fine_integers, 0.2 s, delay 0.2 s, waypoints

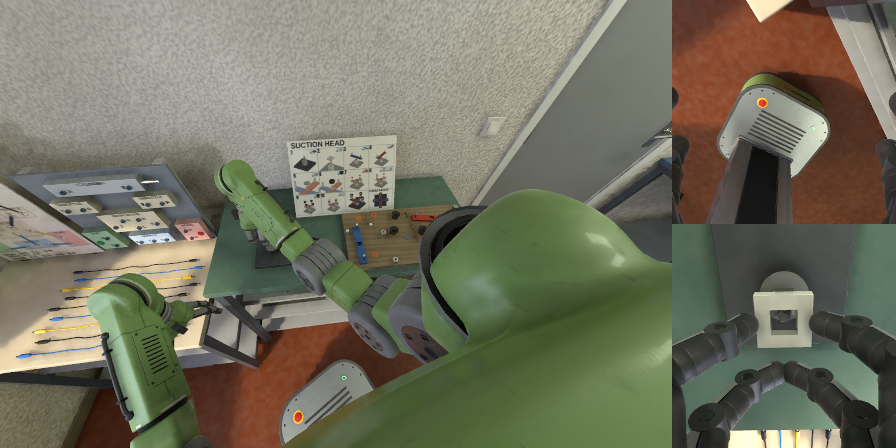R 597 -89 108, 0 0 -100, -88 47 0, 30, tips 18 -23 146, 18 24 146, -18 5 146, -18 -6 146. L 435 191 70, 0 0 -100, 48 -88 0, 126, tips 18 74 147, 18 -74 147, -18 -74 147, -18 74 147. Base. Head -35 52. Camera 96 -43 730, 51 -36 -79, -57 -82 0
59747,-8855,10807,16188,-26896,38,3038,1842,-2282,14590,1842,2356,14598,-1842,525,14581,-1842,-577,14575,43538,19069,6970,-30438,-7775,22,12610,1842,7400,14658,1842,-7407,14654,-1842,-7407,14654,-1842,7407,14654,0,0,0,-6097,9012

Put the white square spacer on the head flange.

59718,-8846,8984,16170,-26918,89,1493,1842,-1362,14313,1842,1013,14216,-1842,-855,13891,-1842,806,13887,43484,19022,7035,-30402,-7765,21,12610,1842,7400,14657,1842,-7409,14653,-1842,-7409,14653,-1842,7408,14653,-28,-50,-1,-6093,9013
